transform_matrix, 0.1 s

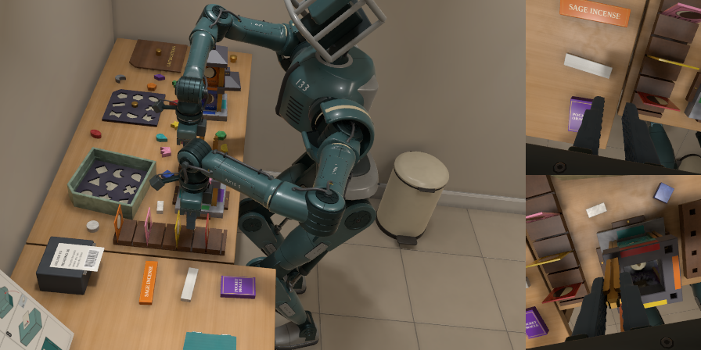R 422 117 209, 0 0 -100, -18 -98 0, 15. L 423 348 197, 0 -1 -100, -18 -98 1, 21. Base. Camera 509 1291 1223, -19 -72 -67, -98 15 12
right matrix: 0.983 -0.182 0.002 0.422 -0.182 -0.983 -0.003 0.117 0.002 0.002 -1.000 0.209; gripper: 0.015
left matrix: 0.984 -0.177 0.003 0.423 -0.177 -0.984 -0.007 0.348 0.004 0.006 -1.000 0.197; gripper: 0.021
base: 0.000 0.000 0.000

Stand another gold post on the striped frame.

right matrix: 0.983 -0.182 0.002 0.422 -0.182 -0.983 -0.002 0.117 0.003 0.001 -1.000 0.199; gripper: 0.000
